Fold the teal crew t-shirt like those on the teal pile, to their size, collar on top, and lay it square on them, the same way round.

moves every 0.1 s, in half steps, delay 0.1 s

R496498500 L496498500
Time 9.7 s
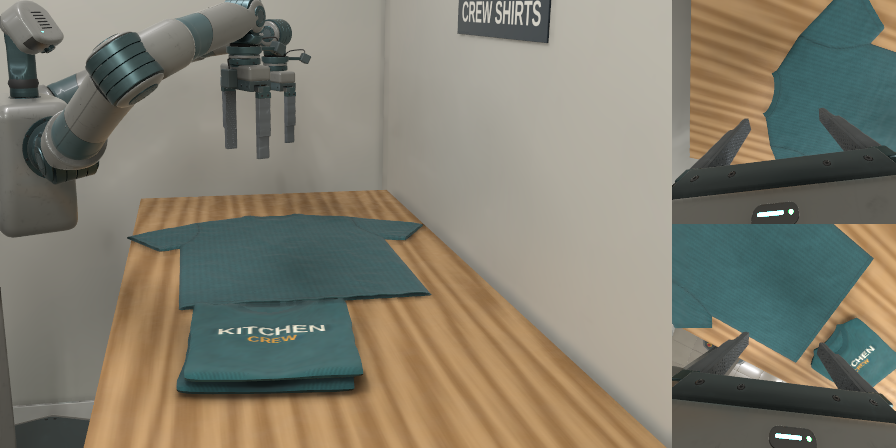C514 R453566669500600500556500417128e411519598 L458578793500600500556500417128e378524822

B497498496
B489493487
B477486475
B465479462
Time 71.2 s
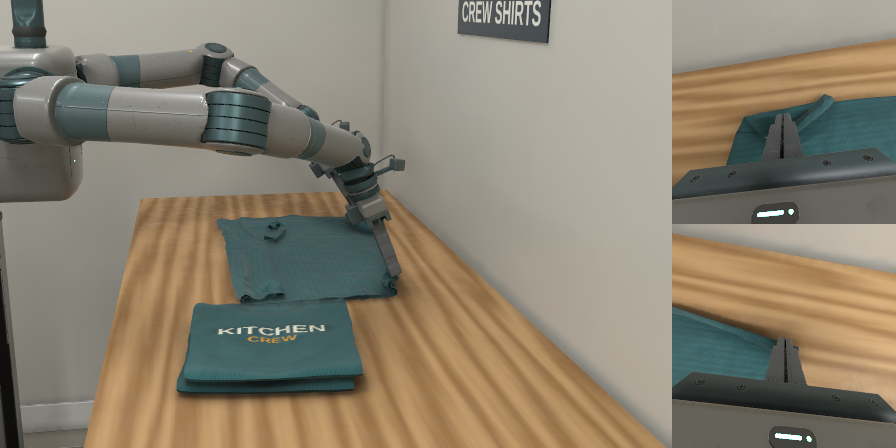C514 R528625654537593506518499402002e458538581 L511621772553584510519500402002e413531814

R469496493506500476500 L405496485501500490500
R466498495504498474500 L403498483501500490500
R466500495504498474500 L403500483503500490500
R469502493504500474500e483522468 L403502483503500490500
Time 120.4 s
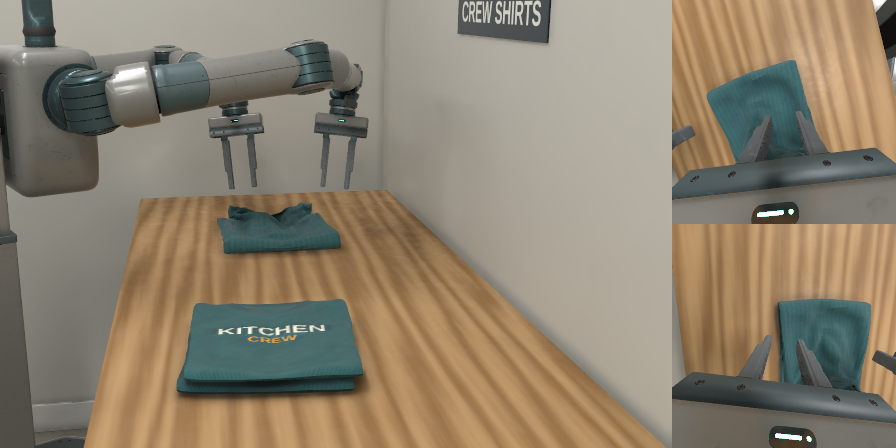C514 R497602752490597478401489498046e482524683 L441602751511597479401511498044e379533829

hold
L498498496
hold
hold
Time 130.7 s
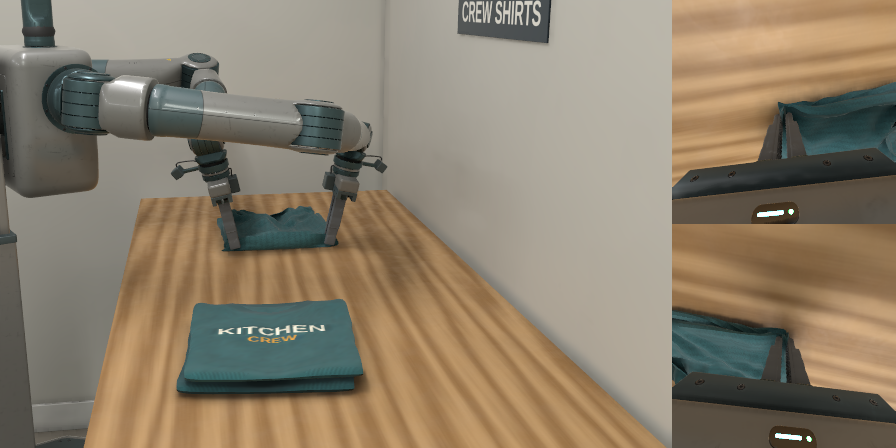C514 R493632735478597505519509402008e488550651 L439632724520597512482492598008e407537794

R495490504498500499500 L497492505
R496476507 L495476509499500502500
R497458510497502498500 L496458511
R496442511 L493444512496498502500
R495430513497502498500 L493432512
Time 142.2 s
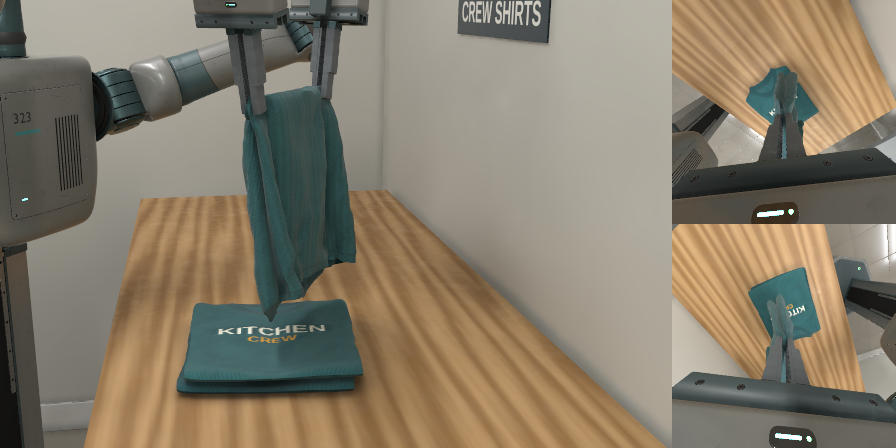C514 R469532562508598519409500542008e405476487 L492532613491598481591500458007e483507698

hold
hold
hold
hold
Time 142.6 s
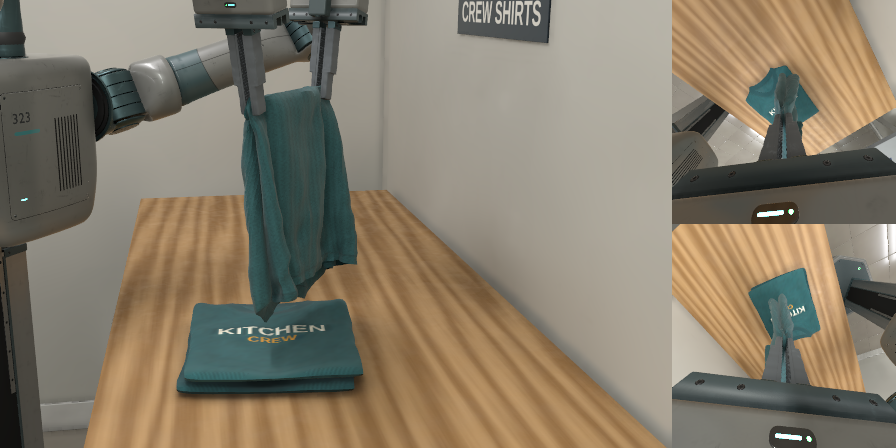C514 R469532562508598519409500542008e405476487 L492533612491598481591500458007e483507698

hold
R496498497
hold
hold
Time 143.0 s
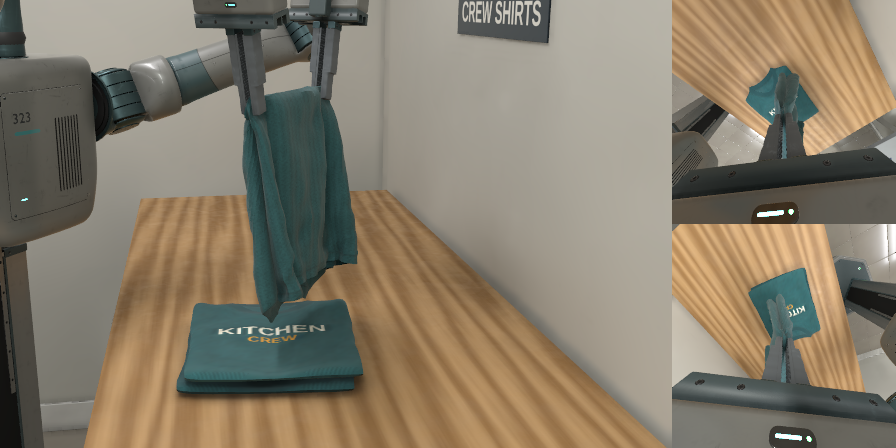C514 R469532562508598519409500542008e405476487 L492533612491598481591500458007e483507698

hold
hold
hold
hold
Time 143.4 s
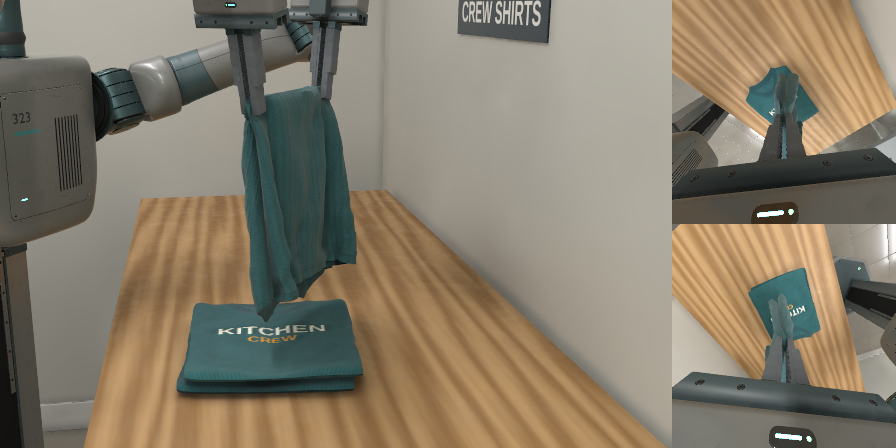C514 R469532562508598519409500542008e405476487 L492533612491598481591500458007e483507698

hold
hold
hold
hold
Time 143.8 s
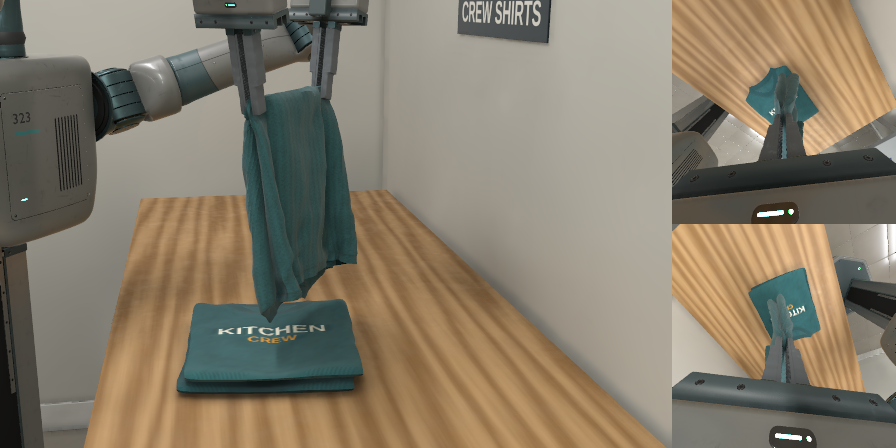C514 R469532562508598519409500542008e405476487 L492533612491598481591500458007e483507698

hold
hold
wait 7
R488498511500506500500 L498498505500506500500
R479498525500512500500 L502498512500512500500e496494505
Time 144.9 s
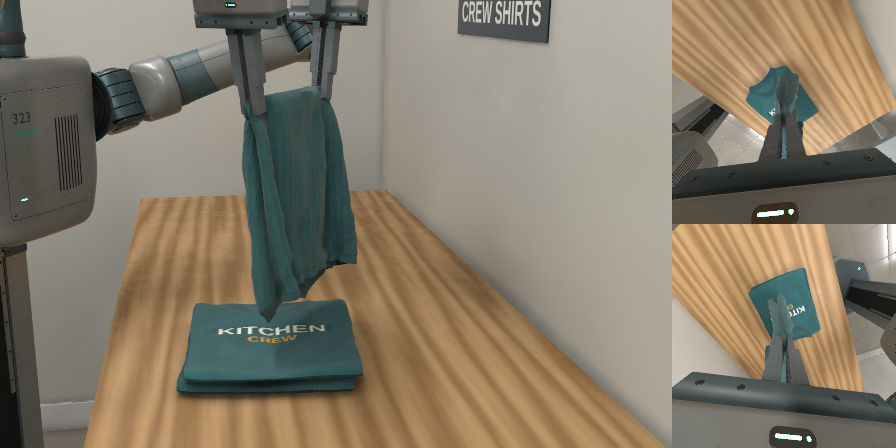C514 R469532562508598519409500542008e405476487 L492533612491598481591500458007e483507698

R469498540500520500500 L507498521500520500500e492494511
R465500549500524500500 L508498527500524500500e490492515
R460500556500528500500 L509498529500528500500e490490515
R458500562502530499500 L510498531500530500500e488488516
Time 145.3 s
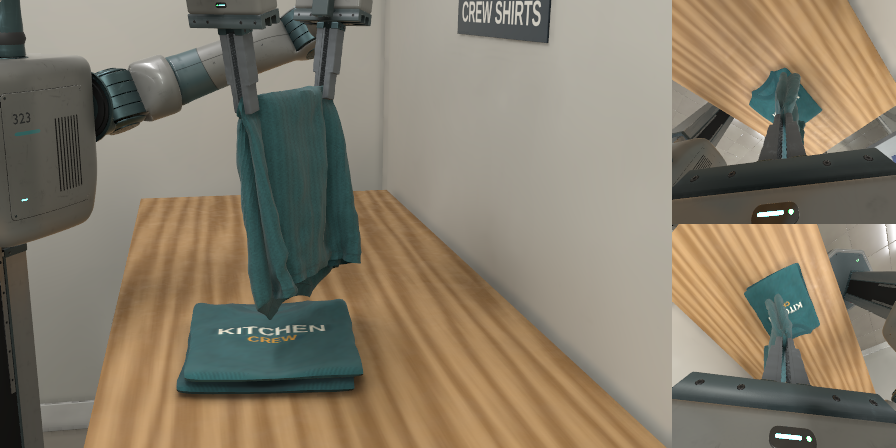C514 R465532567510598517414500550007e404473489 L493533616489598482586500450007e482506700

R457500567502532499500 L510500531501532497500e490492515
R454502573502534499500 L509500534501534497500e490492515
R454502578500536500500 L508500535501536497500e490492515
R452502583500536500500 L506500536500536500500e491492512
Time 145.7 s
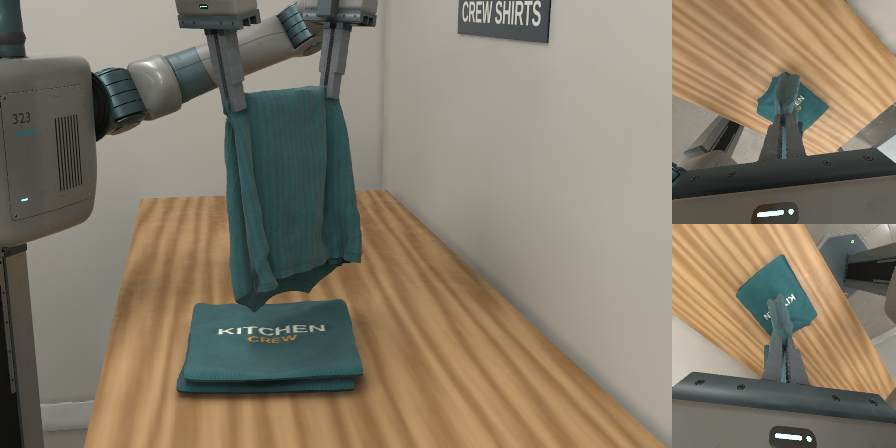C514 R459533578513598516423500564007e402467495 L495533620487598484577500436007e480505703

R453504585500538500500 L502502533500538500500e491492512
R455504589502540499500 L499502532500538500500e489490513
R456506590502540499500 L494504531502540499500e491492512
R456504590502540499500 L491504530502540499500e490490510
